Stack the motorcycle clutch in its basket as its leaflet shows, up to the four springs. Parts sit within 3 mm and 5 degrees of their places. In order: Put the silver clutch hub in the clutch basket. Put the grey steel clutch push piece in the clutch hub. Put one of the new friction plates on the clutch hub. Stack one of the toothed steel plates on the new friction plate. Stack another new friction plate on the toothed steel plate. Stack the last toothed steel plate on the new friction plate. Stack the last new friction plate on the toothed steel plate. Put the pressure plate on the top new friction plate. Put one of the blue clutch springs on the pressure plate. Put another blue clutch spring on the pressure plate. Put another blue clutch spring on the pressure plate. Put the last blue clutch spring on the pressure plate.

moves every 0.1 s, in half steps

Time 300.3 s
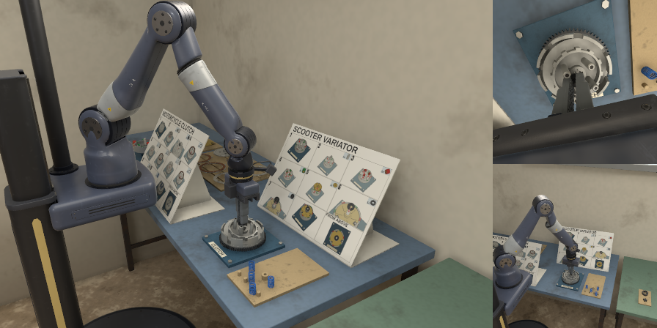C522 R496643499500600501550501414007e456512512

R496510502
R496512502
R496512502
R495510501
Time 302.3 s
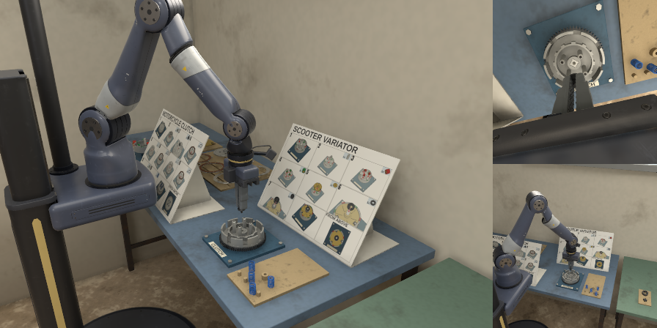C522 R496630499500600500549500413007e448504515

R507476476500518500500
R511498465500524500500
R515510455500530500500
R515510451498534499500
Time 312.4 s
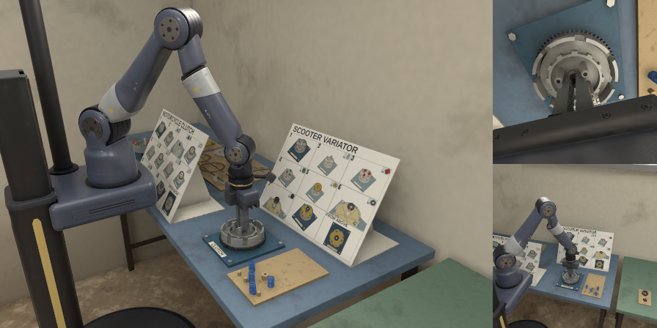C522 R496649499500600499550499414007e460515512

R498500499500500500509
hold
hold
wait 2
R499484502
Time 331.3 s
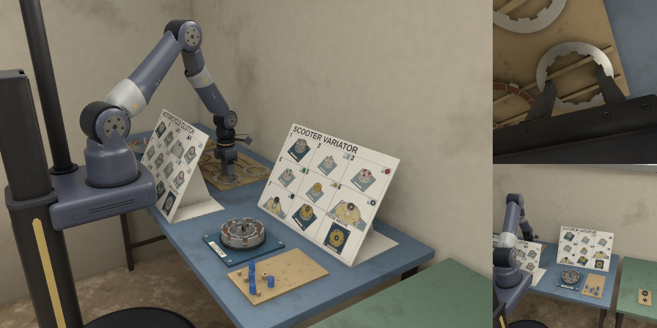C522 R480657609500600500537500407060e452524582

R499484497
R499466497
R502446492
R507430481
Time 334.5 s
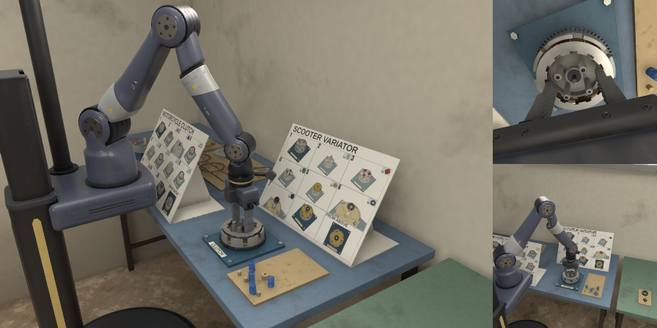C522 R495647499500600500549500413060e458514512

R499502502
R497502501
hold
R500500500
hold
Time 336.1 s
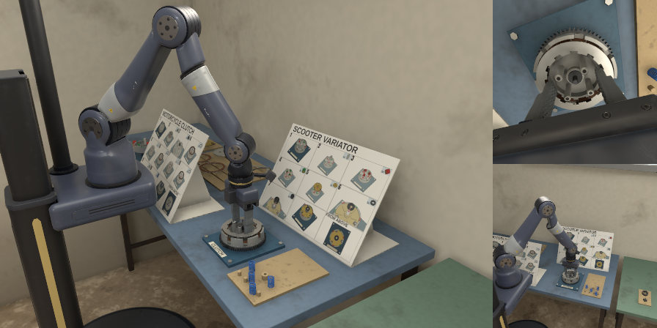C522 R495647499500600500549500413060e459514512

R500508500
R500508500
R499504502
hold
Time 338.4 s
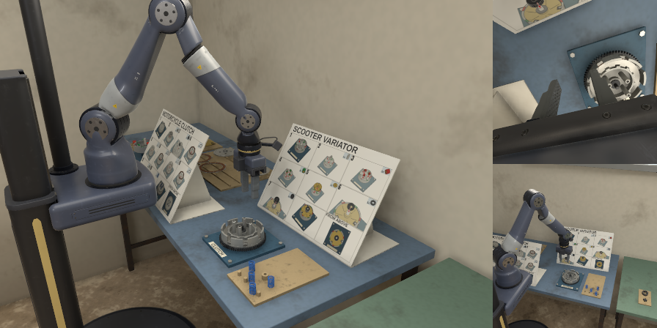C522 R502634526499600500550500413046e453506529

R523492606501498498500
R519492606
R511494604
R504496607
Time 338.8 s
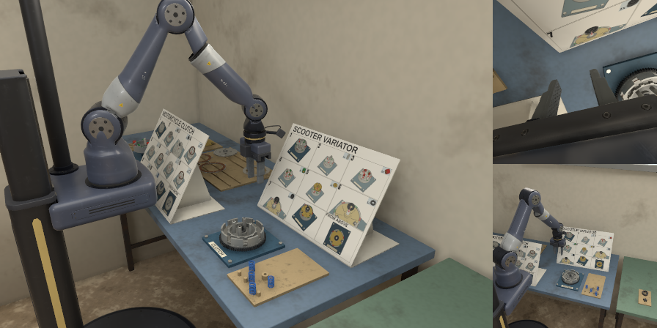C522 R506632552500600499550500414046e454508545

R494498605
R485500605
R474504603503498499500
R466506601
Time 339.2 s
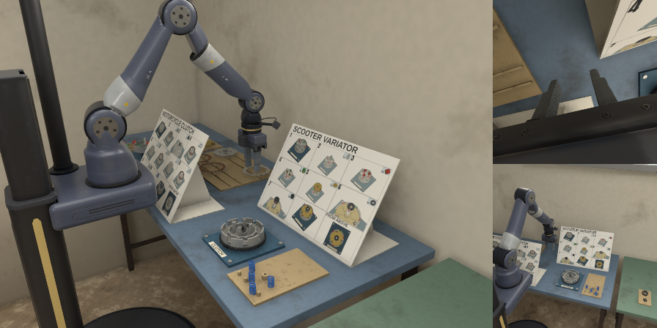C522 R503632573500600500551500414046e453509554

R455508596
R448510592
R444510590
R443510589
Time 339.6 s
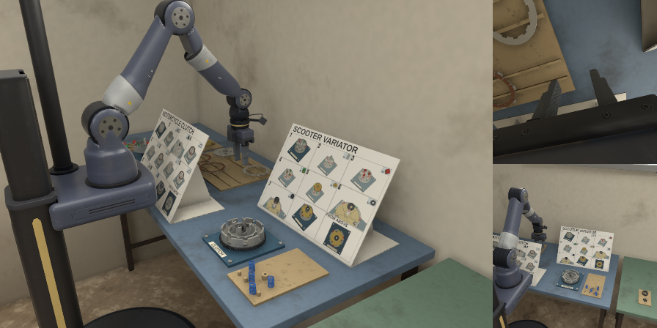C522 R491635596500600500551500414046e447510568

R441512588500498500500
R438512589
R442512587
R441512588
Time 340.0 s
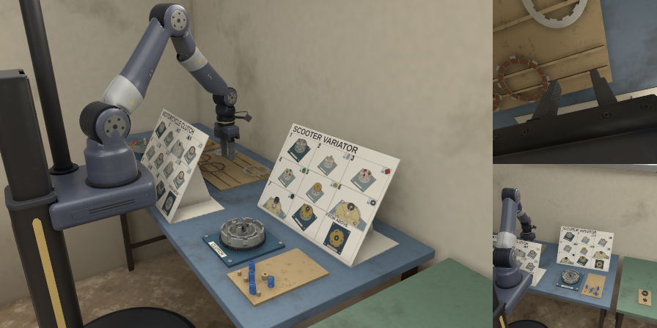C522 R480637614501600499552499414046e442513577

R442512587
R443514585503498499500
R450526573
R460536556
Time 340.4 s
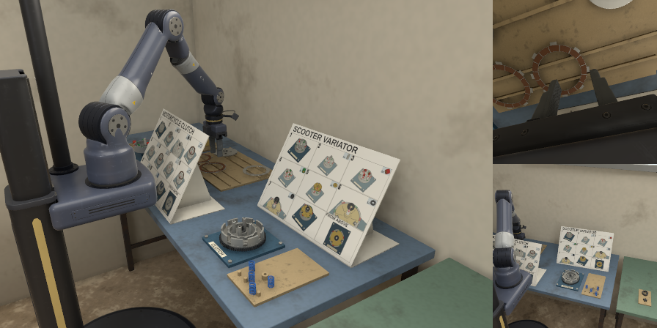C522 R468642632501600500552499415046e437518588

R476536532
R491530511
R499518502
R501508498
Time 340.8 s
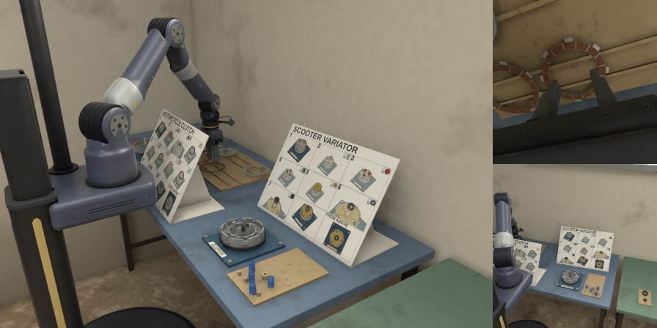C522 R465648637501600500552500415046e437523593

hold
hold
hold
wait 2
R500498496
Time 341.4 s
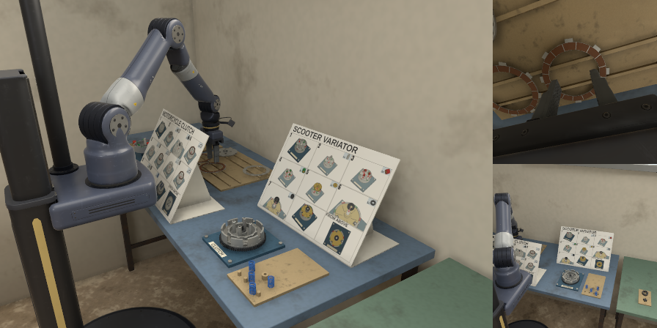C522 R465649637501600500552500415046e437523593

hold
hold
hold
R497508498
R492518498501500503500
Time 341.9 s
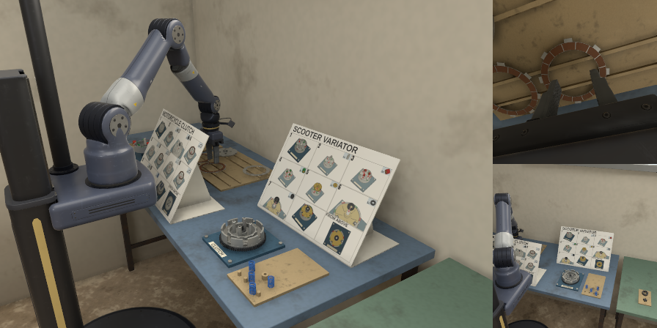C522 R464650636500600500552500415046e437523593

R492528498
R494530499
R497526498
R498516499
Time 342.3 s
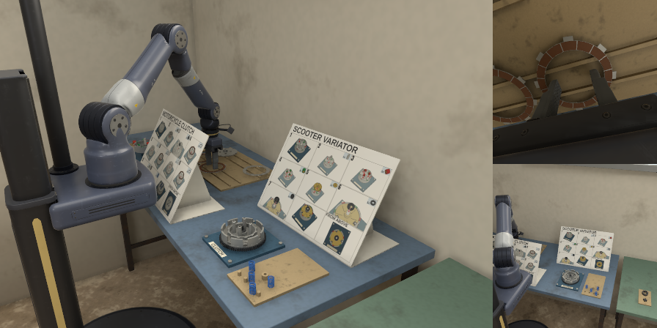C522 R463656636500600500552501415046e438527596

R499508497
R499504497500500500523
hold
hold
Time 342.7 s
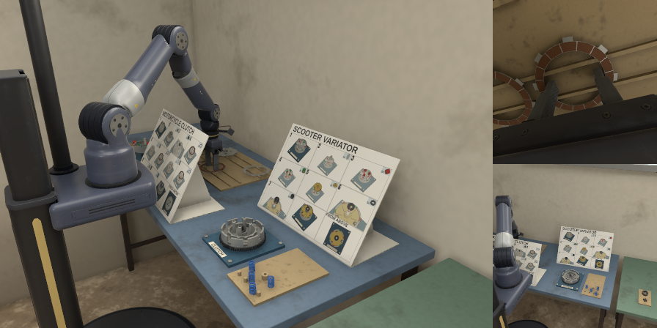C522 R463657636499600500552500415059e439528597

hold
hold
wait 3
R501482498
R502466497
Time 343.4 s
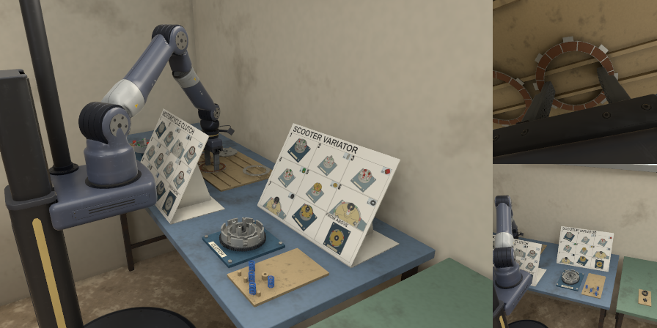C522 R464655637500600500552501415066e438526595

R504444489
R509428477500502500500
R525428454
R538442432499504502500
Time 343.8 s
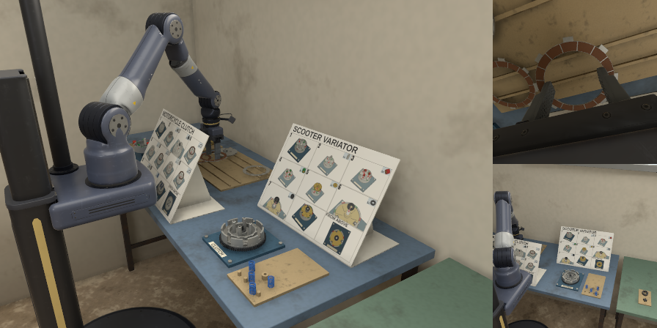C522 R466643631500600501552501414066e437518588

R545458415499506502500
R548472410500506500500
R550478407500504500500
R550478407500504500500
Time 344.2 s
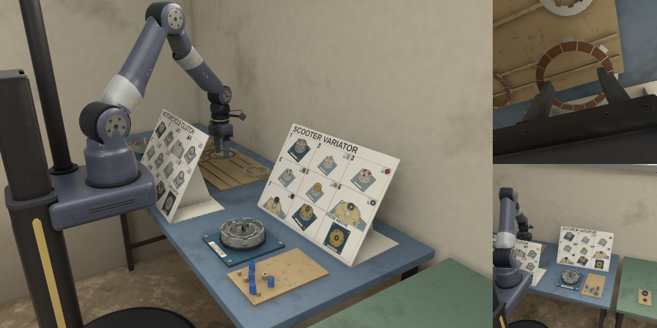C522 R477635613499600501548501412066e441511575

R550478407498506499500
R549478408498506499500
R551480409498506499500
R552480408
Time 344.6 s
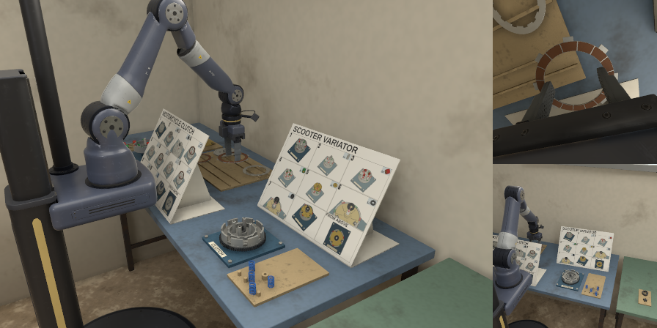C522 R488631593499600501544501410066e444507563

R549480408500504500500
R549478406500506500500
R545482404498506499500
R541486403498506499500
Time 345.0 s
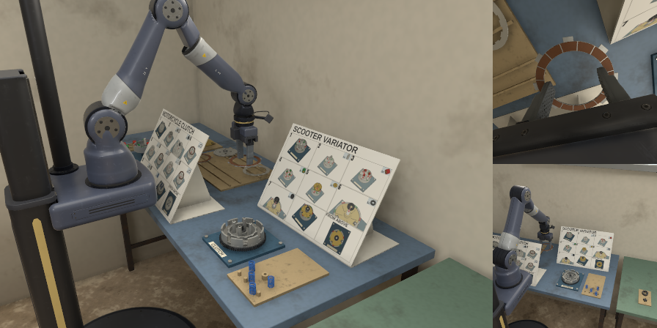C522 R499627572499600501541501409066e448505552

R531490400500506500500
R523494398500506500500
R515500395498506499500
R506506395498506499500
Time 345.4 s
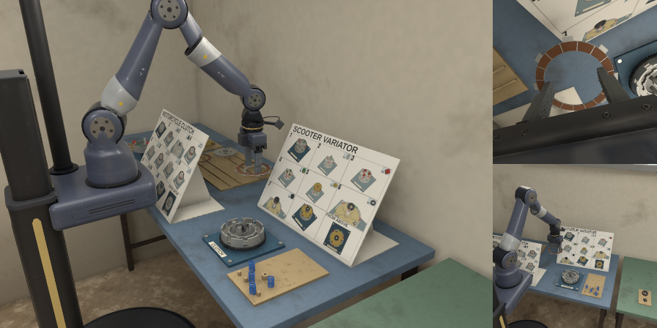C522 R505626550499600501537501407066e450504541

R496510396498506499500
R489514396498506499500
R482518397
R475522397499504502500
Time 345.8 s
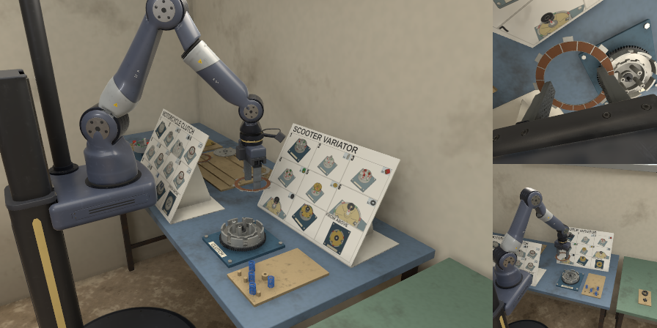C522 R503629527500600501533501406066e451504530

R475522401499506502500
R475524401500506500500
R475528409498506499500
R480534423
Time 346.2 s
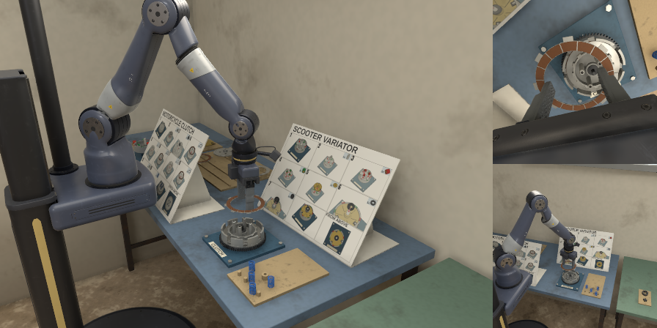C522 R497635506499600501529501404066e452507518

R486544452498502499500
R493550477
R497540494
R498526499
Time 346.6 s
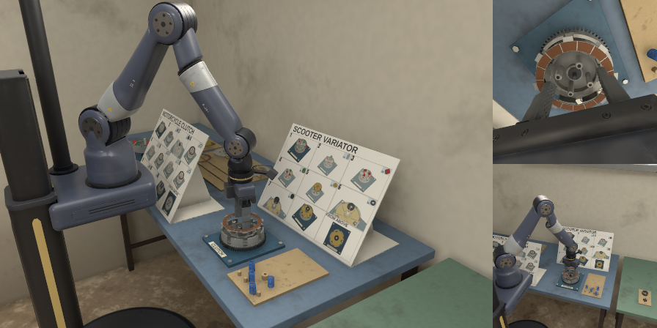C522 R496644499500600501528501404066e457512512

R500514500
R500508500
R500504500
hold
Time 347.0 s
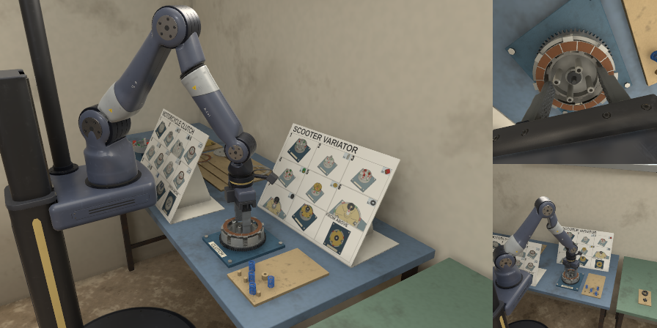C522 R496647499500600500528500404066e459514512

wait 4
R499500502
R498500503
hold
hold
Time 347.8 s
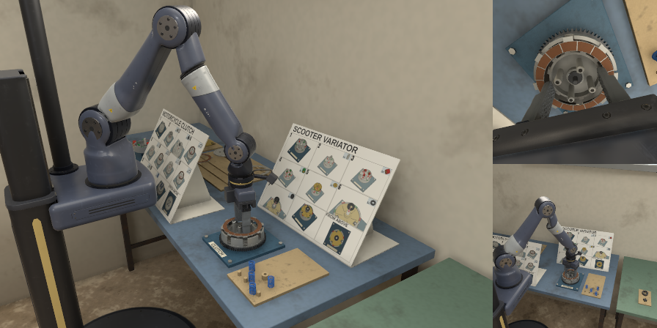C522 R496647499500600500528500404066e459514512

hold
R500502500
R498506499
R498508499
R498508499
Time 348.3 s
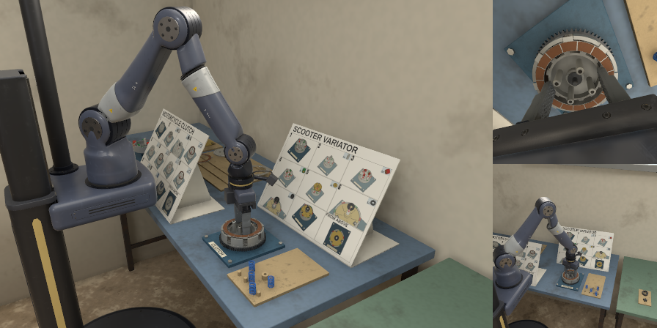C522 R495648499500600500528500404066e459515511

hold
R500502500
hold
hold
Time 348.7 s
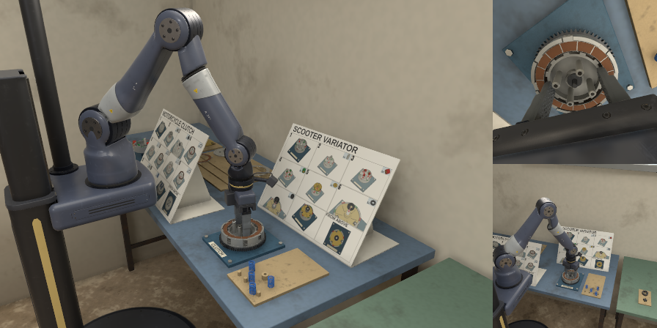C522 R496649499500600500528500404066e460515511

R497498501500500500492
hold
R500500500500500500497
R500500500
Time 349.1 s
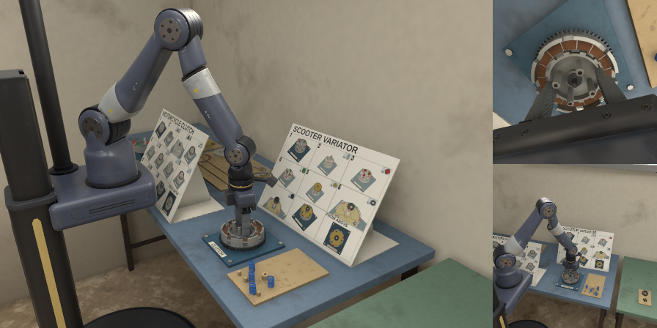C522 R496649499500600500528500404060e460515511

hold
hold
R500484500
R499468502
R499448506
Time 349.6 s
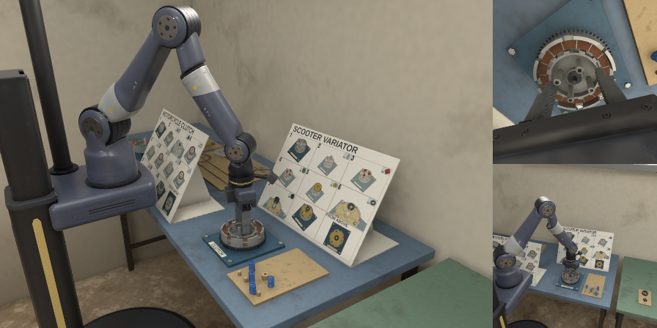C522 R496646499500600500528500404060e458513512

R503436515
R508442542500496500500
R515460569500494500480
R520472588500492500500
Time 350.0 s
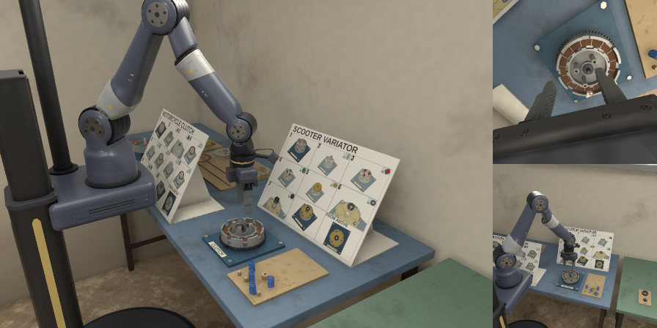C522 R497634508500600500531500405058e451506519

R520478596500492500500
R522480597500492500500
R523480599502490501500
R523480599503490499500
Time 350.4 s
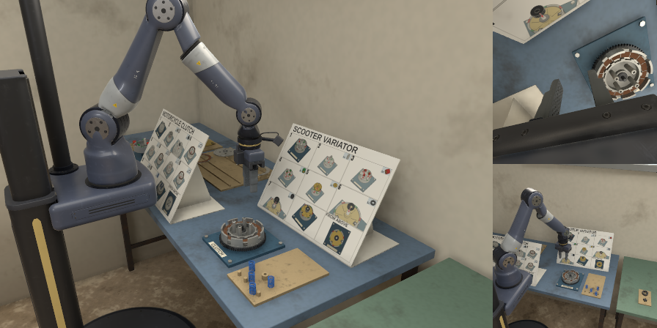C522 R502630529500600500537500407040e451505531

R520484600501492498500
R518488599501492498500
R516490602502490501500
R514494601502490501500
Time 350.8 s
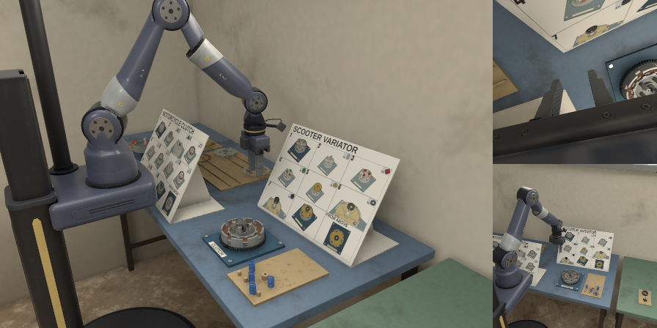C522 R507627551500600500543500410040e451505542

R513500603500492500500
R510506601501492498500
R508510600503490499500
R506514601503490499500
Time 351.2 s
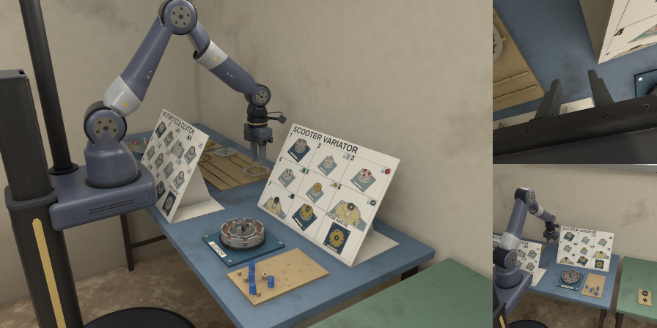C522 R509628577500600500550500413040e454511556

R501518600500492500500
R499522599500492500500
R499524599501492498500
R499526599503492499500
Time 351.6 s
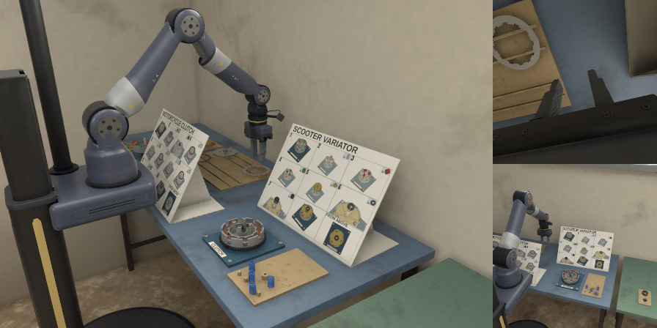C522 R509633596500600500554500416040e456517566

R498526598502490501500
R499526597500490500500
R498528594501492498500
R497538575503494499500
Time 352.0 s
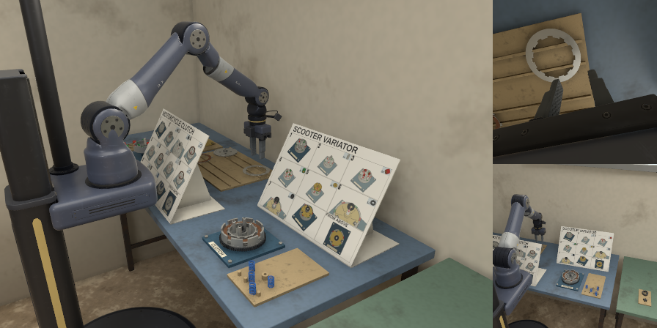C522 R509639618500600500560500420040e458527578

R498546555503494499500
R501540531
R498528511
R498514499
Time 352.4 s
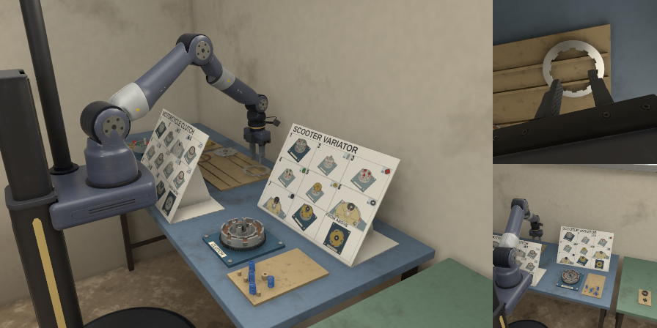C522 R509647626500600500562500422040e459535584

R498508499500500500500
hold
hold
hold
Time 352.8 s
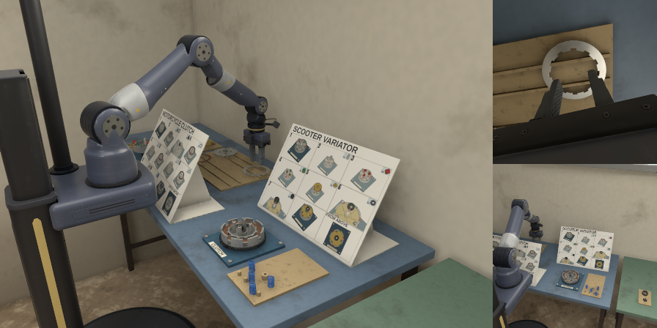C522 R509649626500600500562500422040e460536584

hold
hold
R500498496
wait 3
R498508499
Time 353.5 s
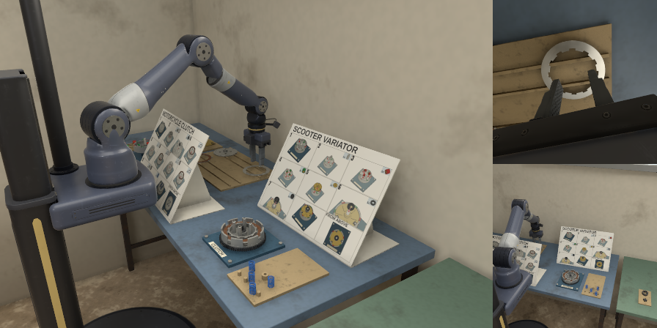C522 R509649626500600500562500422040e460536584

R496518500
R494528499
R494530499502500501500
R496524500
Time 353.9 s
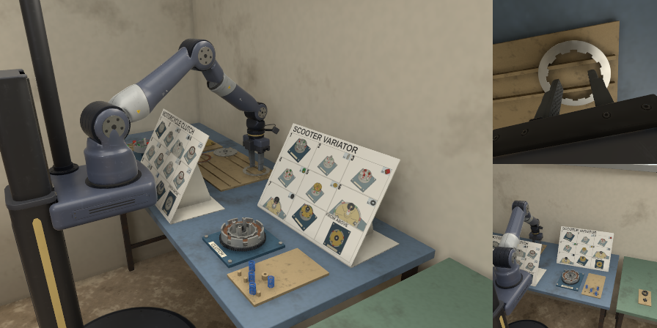C522 R508655626500600501562501422040e461539586

R498514499
R499508497
R499504497500500500522
hold
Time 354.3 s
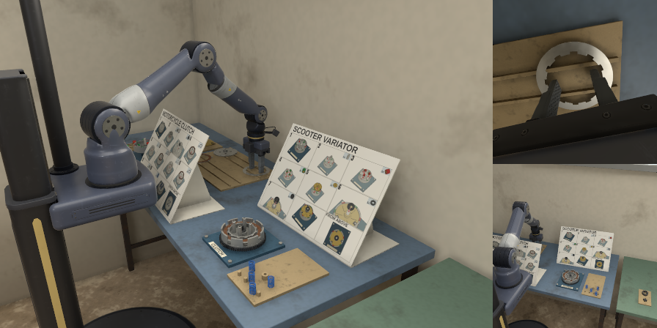C522 R508657626499600501562501422051e461541586

hold
hold
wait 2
R500484500
R499466497
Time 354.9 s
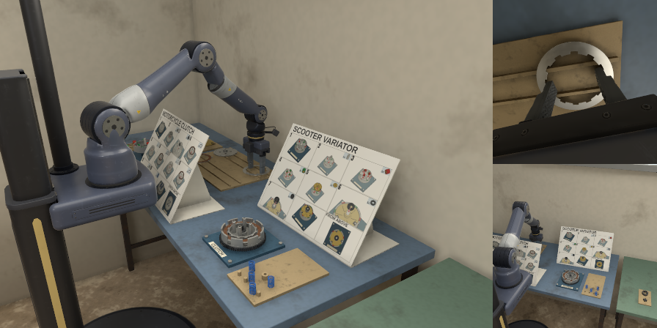C522 R508656626500600501562501422060e461540586

R499442490
R499424478500502500500
R495418458
R492422435500502500500
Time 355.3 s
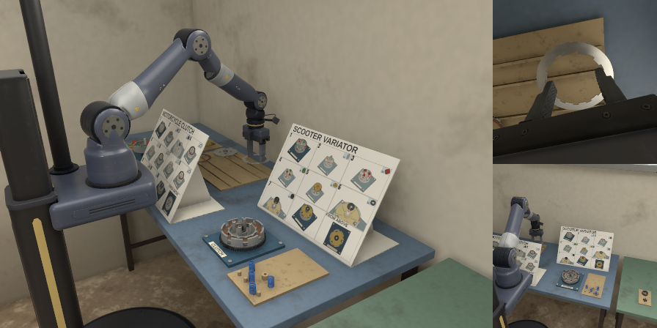C522 R508639620500600501561501421060e456525577

R490432418500502500500
R491444409500504500500
R491450404499504502500
R490450403
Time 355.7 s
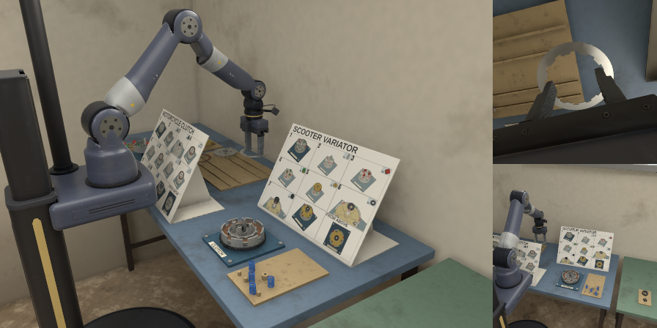C522 R506629603500600501560501420060e453515568

R488450402500502500500
R488452402498504499500
R491458402497504501500
R490462399499504502500
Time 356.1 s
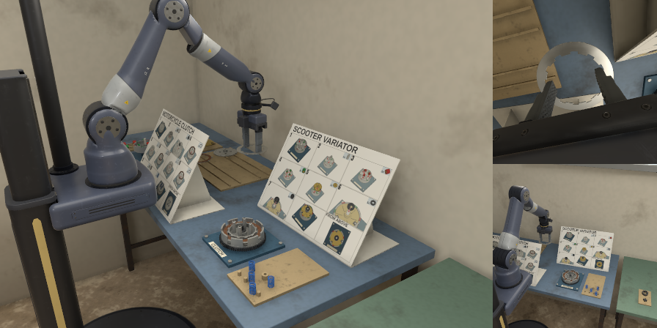C522 R504619582500600501558501418060e446505555

R488472398
R489482396498504499500
R489494393498504499500
R489502393500504500500
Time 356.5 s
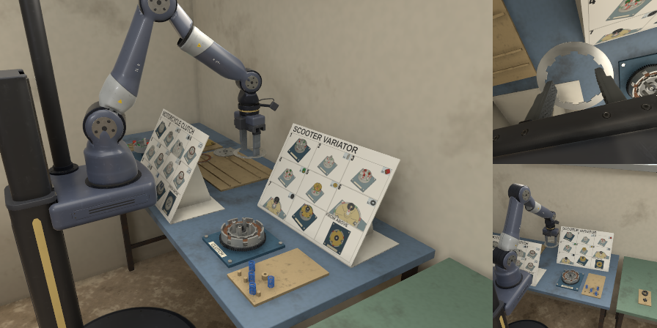C522 R502615559500600501555501417060e441499544

R490512394
R489522396497504501500
R489530401
R488536402498504499500
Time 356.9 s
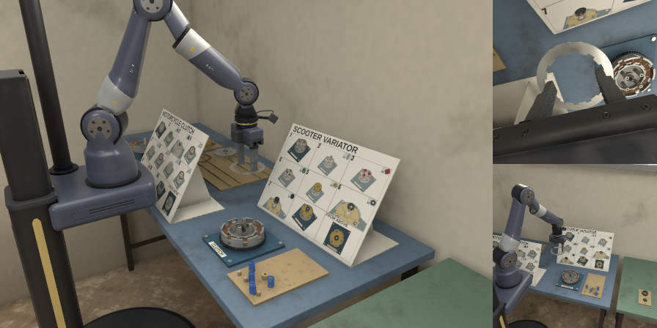C522 R499619537500600501553501415060e442499534

R488540402500504500500
R490542403
R491542402498502499500
R491542404498504499500
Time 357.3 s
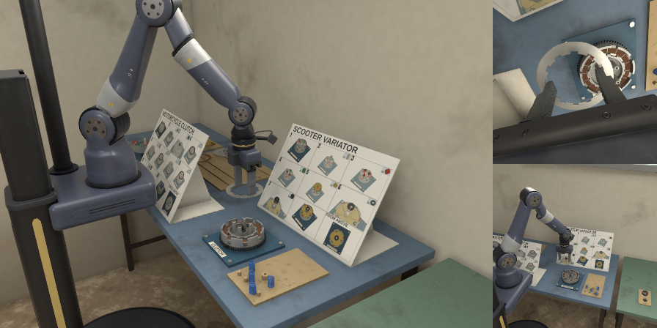C522 R497628516500600501551501414060e447503524

R491546413
R493550426
R495554453498502499500
R497554477
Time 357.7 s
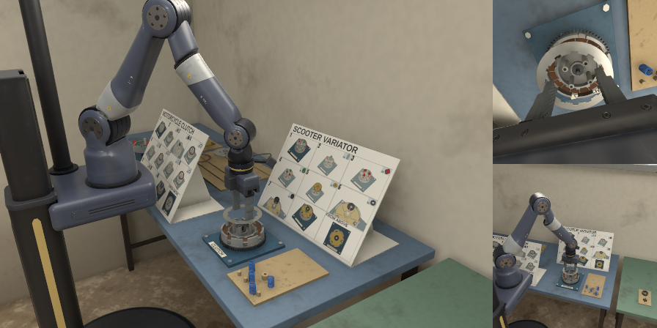C522 R496639500500600501550501413060e454509514

R498542492
R498526499
R499512502
R499508502
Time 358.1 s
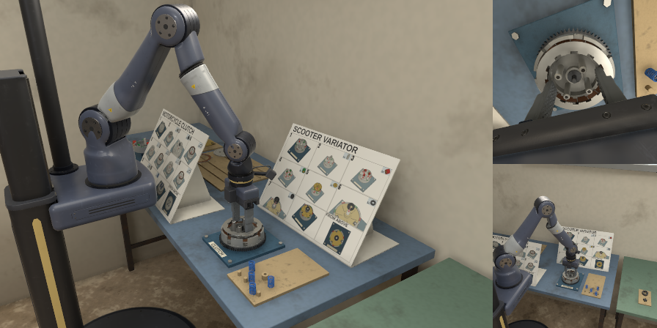C522 R496646499500600500550500413060e458513512

R500504500
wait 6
R499500502
hold
hold
hold
